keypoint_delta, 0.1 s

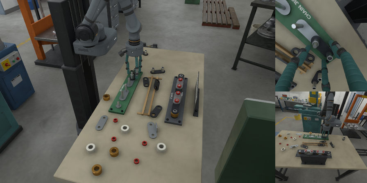R -22 688 1056, 0 100 0, -97 0 26, 68. Base. Camera 1581, 0 62 78, 100 1 0

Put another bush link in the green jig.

R504470519500500501499500497
